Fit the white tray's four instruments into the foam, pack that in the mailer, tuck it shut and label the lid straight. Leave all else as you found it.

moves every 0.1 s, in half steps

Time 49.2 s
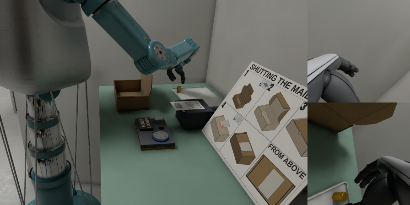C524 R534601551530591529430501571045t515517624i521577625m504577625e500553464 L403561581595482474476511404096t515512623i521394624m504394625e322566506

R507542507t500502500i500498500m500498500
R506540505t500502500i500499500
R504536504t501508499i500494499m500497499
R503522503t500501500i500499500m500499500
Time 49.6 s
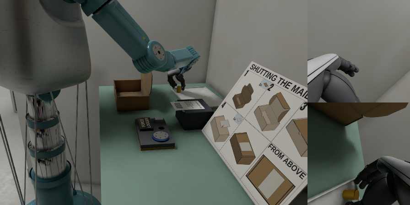C524 R535610552530591529430501571038t515521624i521573625m504574625e499553468 L403561581595482474476511404096t515512623i521394624m504394625e322566506

Rt500507499i500495499m500497499
Rt500498500i500501500m500499500
Rt500500501i500499500m500498500
Rt500505501i500494501m500493501
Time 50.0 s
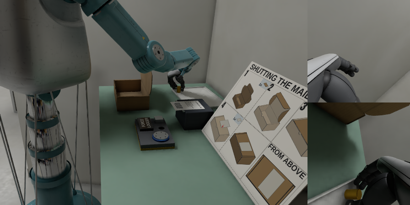C524 R535611552530591529430501571034t515523624i521571625m504572625e498553468 L403561581595482474476511404096t515512623i521394624m504394625e322566506

Rt500510501i500490501m500489501
Rt500511500i500489500m500488500
Rt500505499i500498499m500498499
Rt501511497i500494498m500497498
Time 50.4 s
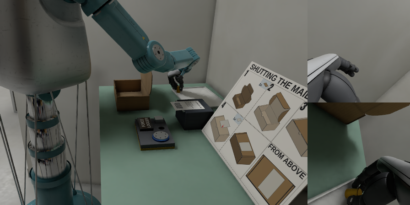C524 R535611552530591529430501571016t515532625i521563625m504563625e498553468 L403561581595482474476511404096t515512623i521394624m504394625e322566506

Rt501518494i499490497m500495498
Rt501519493i499487496m500493497
Rt501512496i499491497m500495498
hold
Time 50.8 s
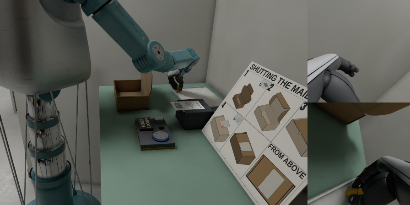C524 R535611552530591529430501571013t515534624i521561625m504562625e498553468 L403561581595482474476511404096t515512623i521394624m504394625e322566506

hold
R499476499
R497452494
R492440476499502501500
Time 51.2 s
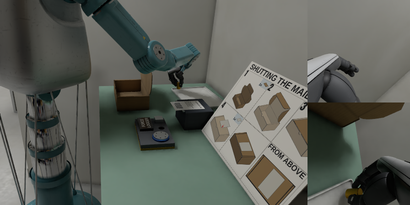C524 R535606552530591529430501571013t515534624i521561625m504562625e499553466 L403561581595482474476511404096t515512623i521394624m504394625e322566506

R483440457496506504500t501513495
R474446434493508504500t501515495i500490497m501495498e500504426
R469454419490510505500t502517494i499489496m501494498
R467460412489510506500t502518494i499488496
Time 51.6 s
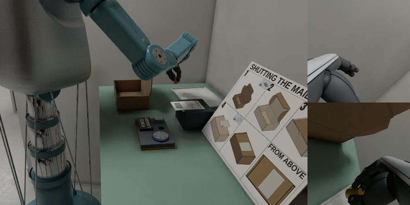C524 R529594536529593521435503576012t515534624i521561625m504562625e500553451 L403561581595482474476511404096t515512623i521394624m504394625e322566506

R467460409490510507500
R470460409490510507500
R476460409489510506500
R483458407487512505500
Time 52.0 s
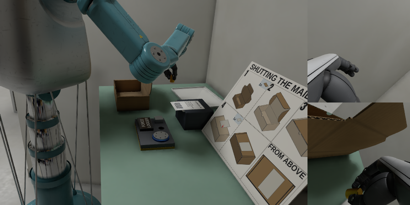C524 R523585517527595512440507580012t515534624i521561625m504562625e499549432 L403561581595482474476511404096t515512623i521394624m504394625e322566506

R491456407489512503500e490468425
R498460405490510505500
R502468404490510505500
R498486400490510505500
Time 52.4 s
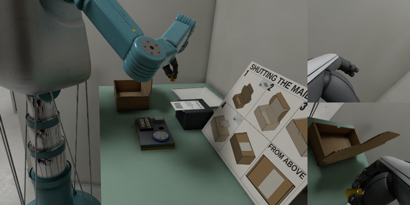C524 R522578496525597504446511584012t515534624i521561625m504562625e496542416 L403561581595482474476511404096t515512623i521394624m504394625e321566506

R491508398490510505500
R484526400490508502500
R481536403490508502500
R478542406493508502500
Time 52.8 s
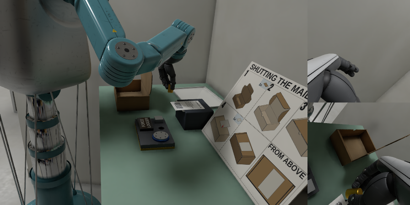C524 R519583476524597497451515586012t515534624i521561625m504562625e482541404 L403561581595482474476511404096t515512623i521394624m504394625e321566506

R476548409493506502500
R474550410493506502500
R476550415493506502500e426500474
R481550436494504500500
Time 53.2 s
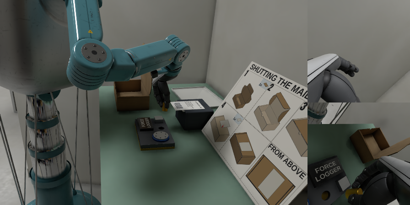C524 R513594457522597492455518587012t515534624i521561625m504562625e465541396 L403561581595482474476511404096t515512623i521394624m504394625e321566506

R487550458
R494550478497502500500
R498546490
R499528499
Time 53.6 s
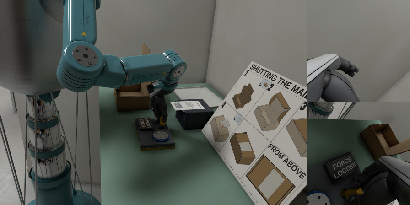C524 R512604453522597490456519588012t515534624i521561625m504562625e460543396 L403561581595482474476511404096t515512623i521394624m504394625e321566506

hold
hold
hold
R500502500499500504500
R500506497497498509500t502517494m500493497
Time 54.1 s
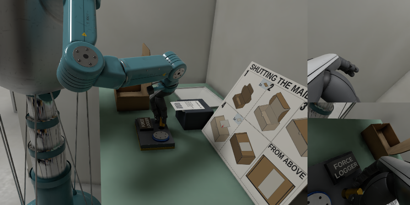C524 R512604453522597490456519588012t515534624i521561625m504562625e460543396 L403561581595482474476511404096t515512623i521394624m504394625e321566506

R501508496497496509500
R501508499497498506500
R500508500
R500504503
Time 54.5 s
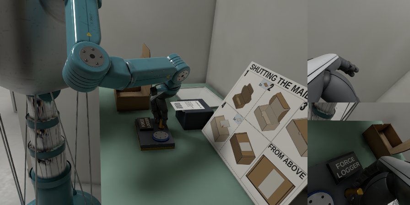C524 R512606452517598488453518587012t515534624i521561625m504562625e463543397 L403561581595482474476511404096t515512623i521394624m504394625e321566506

R502502504503500500500
R501502501511500494500
R498504496519500488500
R494504492525500485500
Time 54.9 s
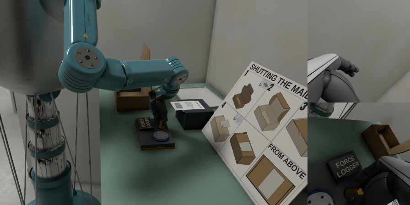C524 R512607453521598496454514588012t515534624i521561625m504562625e459544397 L403561581595482474476511404096t515512623i521394624m504394625e321566506

R495506490526500484500
R497508492525500485500
R497510492521500487500
R497510494514500491500
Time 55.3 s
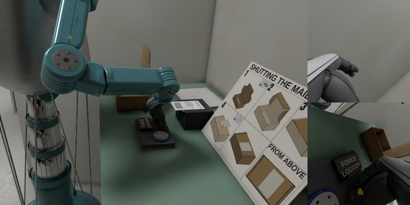C524 R511608451530595511455504589012t515534624i521561625m504562625e448546397 L403561581595482474476511404096t515512623i521394624m504394625e321566506

R500510497
R500506500
hold
hold
R500504500
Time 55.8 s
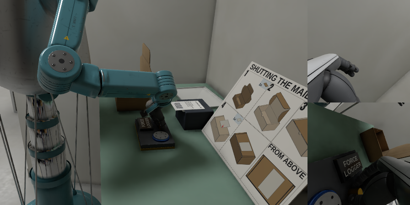C524 R511609451533593516455501589012t515534624i521560625m504561625e447546398 L403561581595482474476511404096t515512623i521394624m504394625e321566506

R500502500t501513496i500492497m500495498
Rt500504499i500497499m500498499
Rt500499500i500501500m500501500
Rt500499500m500502500
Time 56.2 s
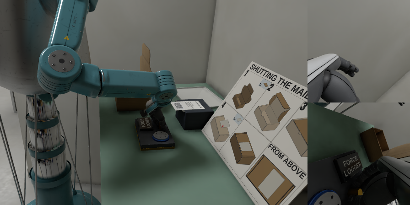C524 R511609451533593515455501589015t515532624i521561625m504562625e447546398 L403561581595482474476511404096t515512623i521394624m504394625e321566506

Rt500499500i500502500m500502500
Rt500499500i500503500m500503500
Rt500494500i500508501m500505500
R500500500t500492500i500510501
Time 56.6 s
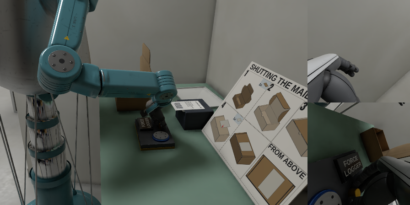C524 R511609451533593515455501589019t515530624i521562624m504566625e447546397 L403561581595482474476511404096t515512623i521394624m504394625e321566506

Rt500494500i500511501m500503500
Rt500498500i500509501
R500498500
R496478499
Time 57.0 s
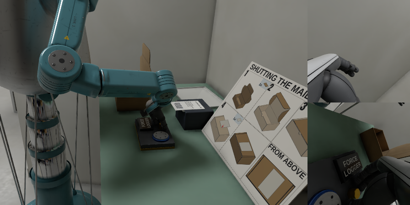C524 R511608451533593515455501589032t515525624i521574626m504569625e447546397 L403561581595482474476511404096t515512623i521394624m504394625e321566506

R494456497t500497500i501504500m500503500
R494446497500504500500t500496500i501500500m500504500
R496448499501508501500t500497500i500498500
R499456501501510501500t500493500i500503500m501507500
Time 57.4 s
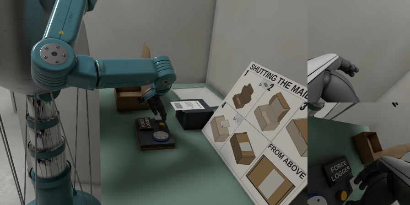C524 R510597451533593514458501591037t515521624i521574626m504573625e444542394 L403561581595482474476511404096t515512623i521394624m504394625e321566506

R503462503503512500500t500497500i500501500m501503500
R506466503503516500500t500493500i500506500m500507500e482510511
R504468504501516501500t500498500i500501500m500501500e479522519
R503468503500516500500t500493500i500506500m500506500e484516515
